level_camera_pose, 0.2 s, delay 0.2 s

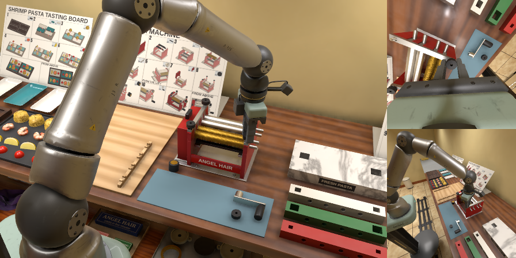R 161 617 827, 1 100 0, 16 -1 -99, 26. Base. Camera 777, 1 59 81, 100 -2 0
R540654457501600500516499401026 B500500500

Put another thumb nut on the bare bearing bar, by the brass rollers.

R540654457501600500428500431000
